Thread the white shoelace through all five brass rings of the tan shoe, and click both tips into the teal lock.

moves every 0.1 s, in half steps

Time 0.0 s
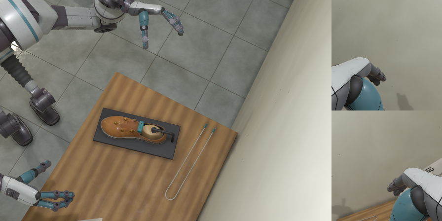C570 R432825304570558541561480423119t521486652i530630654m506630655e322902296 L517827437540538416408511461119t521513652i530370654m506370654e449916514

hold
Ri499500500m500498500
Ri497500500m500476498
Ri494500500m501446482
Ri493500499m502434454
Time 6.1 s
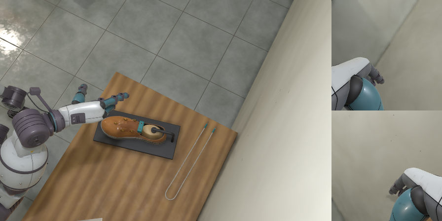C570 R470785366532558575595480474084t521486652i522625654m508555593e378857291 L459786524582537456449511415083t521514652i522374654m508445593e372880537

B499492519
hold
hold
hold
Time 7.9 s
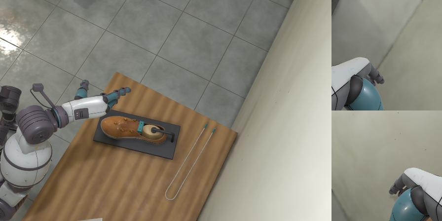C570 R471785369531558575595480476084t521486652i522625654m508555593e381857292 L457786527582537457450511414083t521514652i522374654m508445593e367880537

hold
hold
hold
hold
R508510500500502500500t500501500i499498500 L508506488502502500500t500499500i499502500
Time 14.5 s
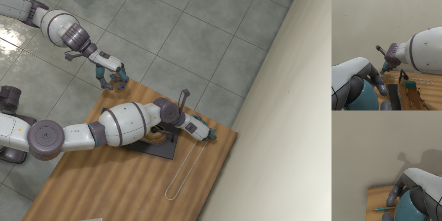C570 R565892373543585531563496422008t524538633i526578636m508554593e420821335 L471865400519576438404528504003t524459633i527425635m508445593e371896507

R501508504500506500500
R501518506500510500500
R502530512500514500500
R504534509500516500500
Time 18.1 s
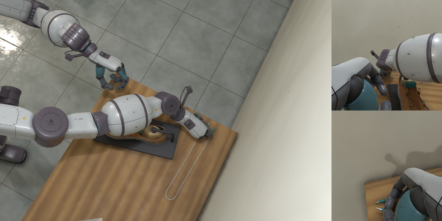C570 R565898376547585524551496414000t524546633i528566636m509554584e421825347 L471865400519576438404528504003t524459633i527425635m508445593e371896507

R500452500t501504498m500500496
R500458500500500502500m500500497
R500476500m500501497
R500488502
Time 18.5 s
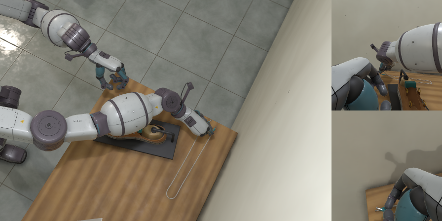C570 R565890376546585524551497414000t524546633i528566636m509555580e421821343 L471865400520576438404528504003t524459633i527425635m508445593e371896507

hold
hold
hold
R496488493498498498500
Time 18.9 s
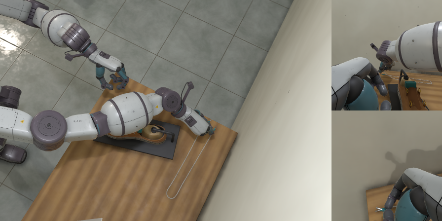C570 R565889376546585524551497414000t524546633i528566636m509555579e421821343 L471865400519576438404528504003t524459633i527425635m508445593e371896507

R491472485496496499500
R484446469492492500500e494462430
R478426460490488500500m500501500e489448413
R471410449488486500500e483438402
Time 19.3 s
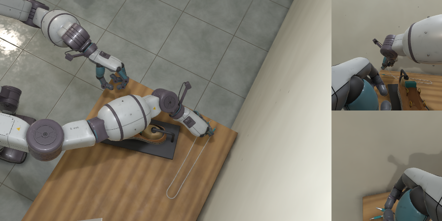C570 R562880371546586521555491417000t524546633i528566636m509555579e420814331 L471865400519576438404528504003t524459633i527425635m508445593e371897507

R469404447486484501500t502506497i501495497e477438403
R468400443485484499500i501494497e473436405
R469404445485482499500t502507496i502493496e470438410
R469400445486482501500t502508496i502492495e468438419
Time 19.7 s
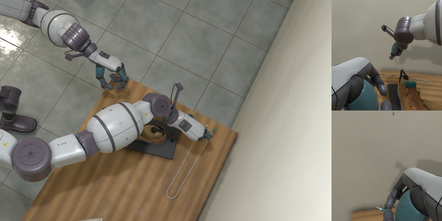C570 R556861360546587517563482424000t524546633i528566636m509556579e415802312 L471865400520576438404528504003t524459633i527425635m508445593e371896507

R467402445484484501500t502509496i502491495e465440425
R467398445485484499500i501491495e461436428
R465402446485484499500
R463400446489488498500
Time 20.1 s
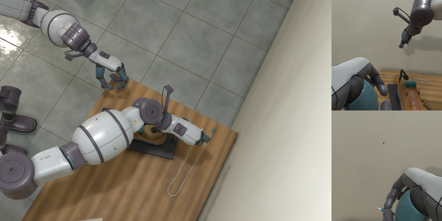C570 R550841349545589513570474434000t525546633i528566636m509556579e408790298 L471865400519576438404528504003t524459633i527425635m508445593e371896507

R459402447491490496500e452452434
R457404449493494493500e451452438
R456404452494494491500e447456439
R454402454494496491500e444458442
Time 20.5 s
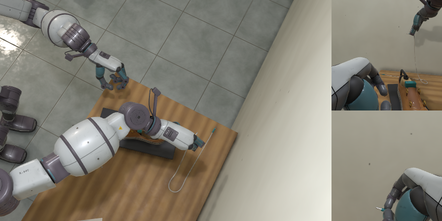C570 R541822339548587510572467439000t525546633i528566636m509556579e398781285 L471865400519576438404528504003t524459633i527425635m508445593e371897507

R454402452494496491500e444462446
R454404452494496491500e445462450
R453406450496496491500e441466450
R454406452496496491500e442468454
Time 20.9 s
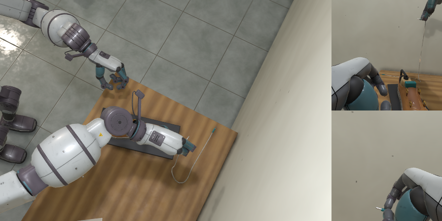C570 R532802329554584508571459443000t525546633i528566636m509556579e387773274 L471865400519576438404528504003t524459633i527425635m508445593e371897507

R454404452496496491500e440468457
R454404452494496491500t502506497i501494496e443474460
R454402452494496489500t501504498i500496498e442472463
R452406452494496491500e442478465
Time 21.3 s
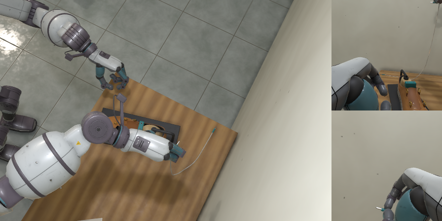C570 R523783319560580506569452446000t525546633i528566636m509556579e375768266 L471865400519576438404528504003t524459633i527425635m508445593e371896507

R454404452496496491500e440476467
R453406450496496491500e443478470
R454402452494496489500e444480472
R452404452494496489500e446484474
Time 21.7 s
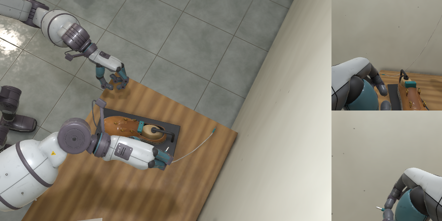C570 R514763309565576505567445450000t525546633i528566636m509556579e363763260 L471865400519576438404528504003t524459633i527425635m508445593e371897507

R454404452494498489500e449484478
R454404452496498491500e449484480
R454408452496496491500e451488481
R450408455496496491500e449490481
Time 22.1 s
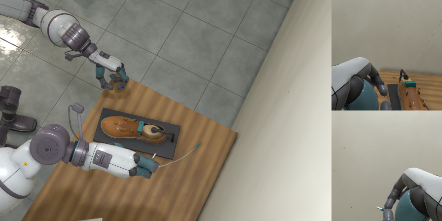C570 R505744300570571504564439453000t525546633i528566636m509556579e353760256 L471865400519576438404528504003t524459633i527425635m508445593e371896507

R447418458494496491500e449492481
R437438470496496493500e443498479
R427456480497494495500
R415482490499494496500
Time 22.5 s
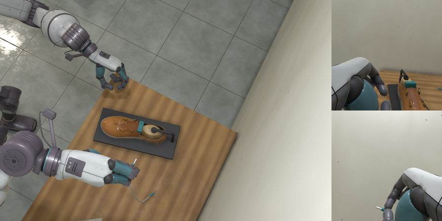C570 R493731293574567504562434457000t525546633i528566636m509556579e342760251 L471865400519576438404528504003t524459633i527425635m508445593e371896507

R408494498500492498500t502505498i501495497
R409504504t502506497
R417504504500494502500t502507497i501494496e435520480
R438504504500494502500t502508496i502493495
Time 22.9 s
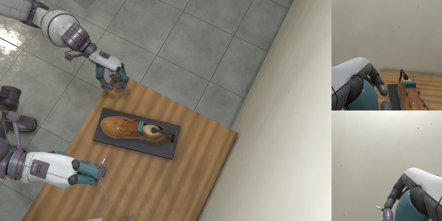C570 R475730293575566506563433460000t525546633i528566636m509556579e329765246 L471865400519576438404528504003t524459633i527425635m508445593e371896507

R458504502t502509496i502492495
R482504502t502509495i502491495
R496502501t501506497i500494496
Rt501504498i500496498
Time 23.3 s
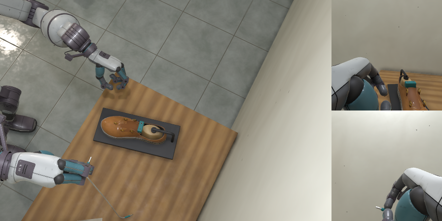C570 R469730293574567508564434461000t525546633i528566636m509556579e324767245 L471865400519576438404528504003t524459633i527425635m508445593e371896507

hold
hold
hold
hold
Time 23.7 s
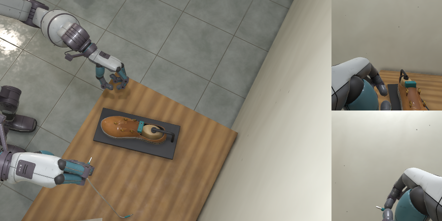C570 R469730293574567508564434461000t525546633i528566636m509556579e324767245 L471865400520576438404528504003t524459633i527425635m508445593e371896507

hold
hold
hold
hold
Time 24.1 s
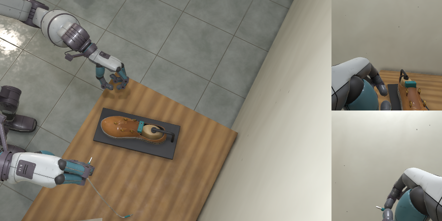C570 R469730293574567508564434461000t525546633i528566636m509556579e324767245 L471865400519576438404528504003t524459633i527425635m508445593e371896507

hold
hold
hold
hold
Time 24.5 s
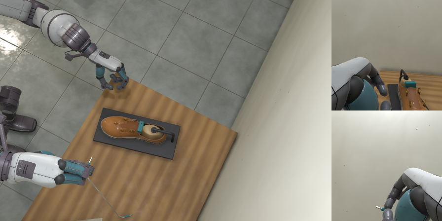C570 R469730293574567508564434461000t525546633i528566636m509556579e324767245 L471865400520576438404528504003t524459633i527425635m508445593e371896507

hold
hold
hold
hold
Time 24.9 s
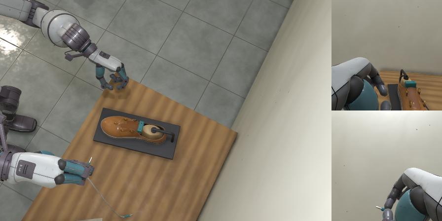C570 R469730293574567508564434461000t525546633i528566636m509556579e324767245 L471865400520576438404528504003t524459633i527425635m508445593e371896507

hold
R507498507
R515492513
R530486527
R540480537498502500500
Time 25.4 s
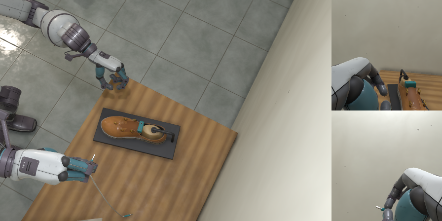C570 R472729296574567508564434461000t525546633i528566636m509556579e327765246 L471865400520576438404528504003t524459633i527425635m508445593e371896507

R549476543
R552474547496502501500
R552474547
R552474547498502500500
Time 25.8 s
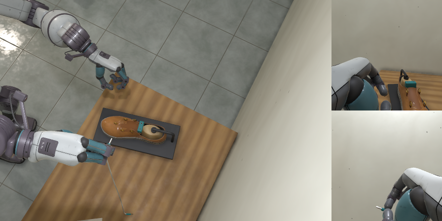C570 R482724305573568506564434462000t525546633i528566636m509556579e340758251 L471865400520576438404528504003t524459633i527425635m508445593e371896507

R552474545
R552474549498502500500e558464535
R552474549496502499500e554462538
R552474547
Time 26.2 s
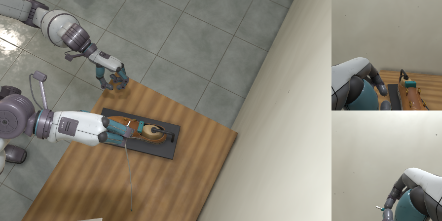C570 R493719314573568504564434462000t525546633i528566636m509556579e352751258 L471865400520576438404528504003t524459633i527425635m508445593e371896507

R549476543498502498500t502505497
R545480540498502500500t502506497i501495497
R531492531t501505497
R514504520t501504498i500496498
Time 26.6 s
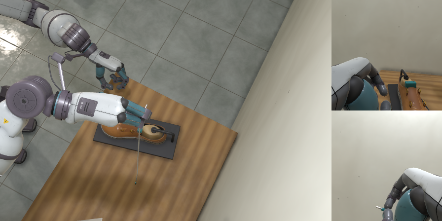C570 R501716322573569503564433462000t525546633i528566636m509556579e361747265 L471865400520576438404528504003t524459633i527425635m508445593e371897507

R495518503
R478528492e478512482
R470536483
R468536484
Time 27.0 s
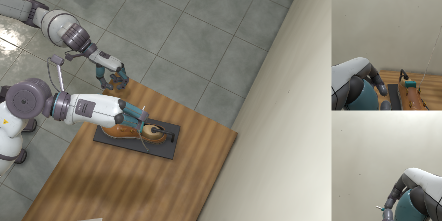C570 R499720322573568502564433462000t525546633i528566636m509556579e359749263 L471865400519576438404528504003t524459633i527425635m508445593e371897507

R468534484500500500500
R464528485
R460522481
R455516476e457512476
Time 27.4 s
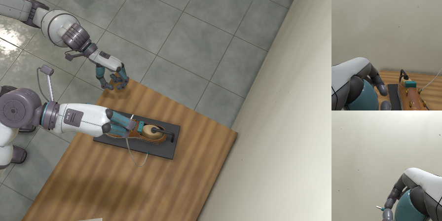C570 R492726318574568502563432462000t525546633i528566636m509556579e352754257 L471865400519576438404528504003t524459633i527425635m508445593e371897507

R452512475
R450510475
R453514477
R455512476
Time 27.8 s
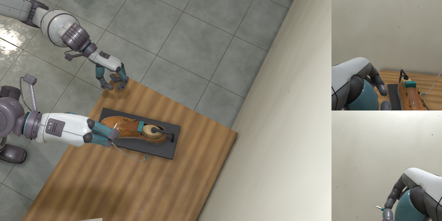C570 R482729313574568502563432462000t525546633i528566636m509556579e343757252 L471865400519576438404528504003t524459633i527425635m508445593e371896507

R457510478
R459510480
R468508484
R480506490
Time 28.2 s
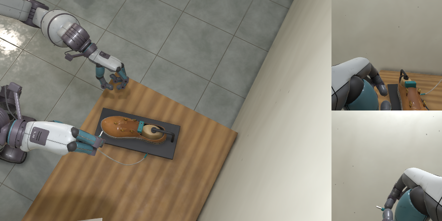C570 R474731309574568502563433462000t525546633i528566636m509556579e336761249 L471865400519576438404528504003t524459633i527425635m508445593e371896507

R491502496
R498502500
hold
hold
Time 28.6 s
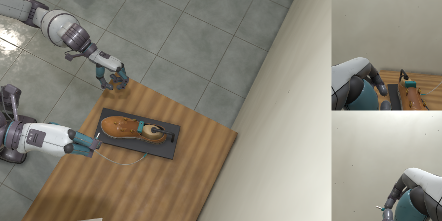C570 R473731309573568502564433462000t525546633i528566636m509556579e335762249 L471865400519576438404528504003t524459633i527425635m508445593e371896507

hold
hold
hold
hold
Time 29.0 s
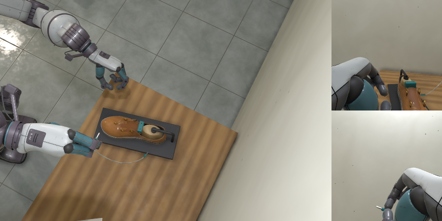C570 R472731309573568502564433462000t525546633i528566636m509556579e335762249 L471865400520576438404528504003t524459633i527425635m508445593e371896507

hold
hold
hold
hold
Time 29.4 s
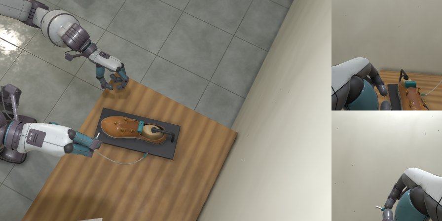C570 R473731309573568502564433462000t525546633i528566636m509556579e335762249 L471865400520576438404528504003t524459633i527425635m508445593e371896507

hold
hold
hold
hold
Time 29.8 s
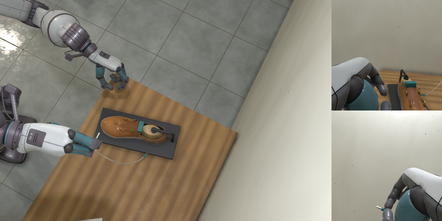C570 R473731309573568502564433462000t525546633i528566636m509556579e335762249 L471865400519576438404528504003t524459633i527425635m508445593e371896507

hold
hold
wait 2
R495500493
R487500486e481500496
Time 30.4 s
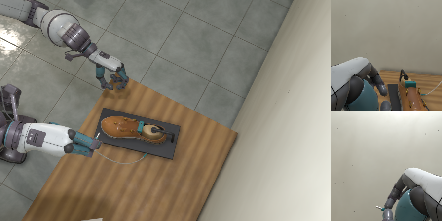C570 R472731308573568502564433462000t525546633i528566636m509556579e334762248 L471865400519576438404528504003t524459633i527425635m508445593e371896507

R477500476
R467498470
R462498463
R462502461e471534487
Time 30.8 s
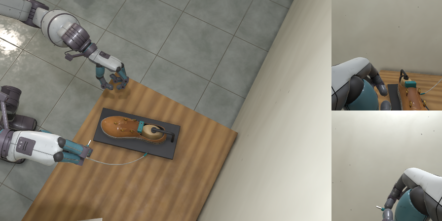C570 R467731303573568502563433462000t525546633i528566636m509556579e328764246 L471865400519576438404528504003t524459633i527425635m508445593e371897507

R465512466500500502500
R468528474
R471552487497500505500
R473580499498500509500
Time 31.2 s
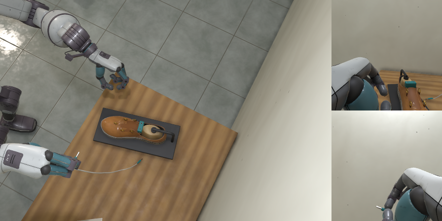C570 R460736297572569502564433462000t525546633i528566636m509556579e321771244 L471865400519576438404528504003t524459633i527425635m508445593e371897507

R478600511496500511500
R480610514496500511500e466526492
R483614516496498511500
R481612516498498511500
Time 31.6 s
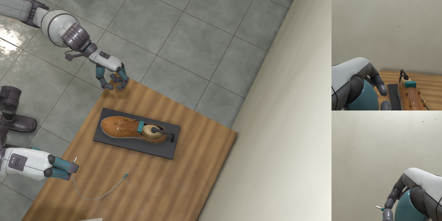C570 R455757299568574500569437464000t525546633i528566636m509556579e314777242 L471865400519576438404528504003t524459633i527425635m508445593e371897507

R479614516498500513500
R481616516496500513500
R481614516496498511500
R481614516496498511500
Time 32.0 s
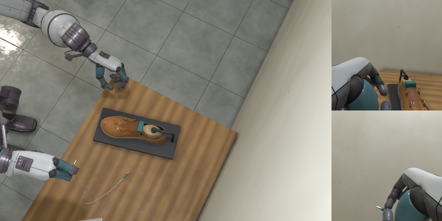C570 R451780303562578499573441466000t525546633i528566636m509556579e310784241 L471865400519576438404528504003t524459633i527425635m508445593e371897507

R483612520498500511500e485516499
R489610525500500512500
R498606531500500512500
R505606538503500514500
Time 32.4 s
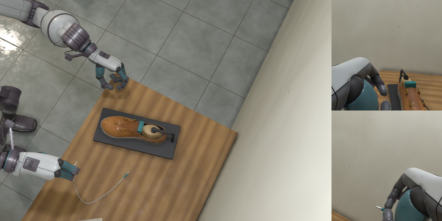C570 R448803307556583498577446466000t525546633i528566636m509556579e309787241 L471865400520576438404528504003t524459633i527425635m508445593e371897507

R511606543502500512500
R511604545504500511500e549504500
R511602543504500511500
R511600543504500511500t501505498
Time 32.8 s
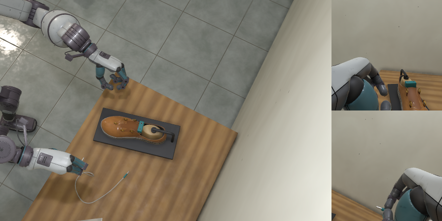C570 R450824316550587500581453465000t525546633i528566636m509556579e319789241 L471865400519576438404528504003t524459633i527425635m508445593e371897507

R511604543505500513500t501504498
R513602544504500511500
R516598548504502511500e574516514 L501504496497500496500
R519592553504502511500 L502508487495500493500
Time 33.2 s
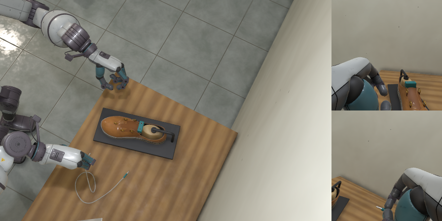C570 R452844325543590503585461463000t525546633i528566636m509556579e332793243 L471865400520576438404529504003t524459633i527425635m508445593e371897506

R527582564507506513500t501505498 L501516475491502485500
R535574573509510515500t501504498 L503524463486504478500
R542566579511512514500t501505498e624520549 L503530455482506473500
R545562583511514514500e623518555 L504532450480506469500
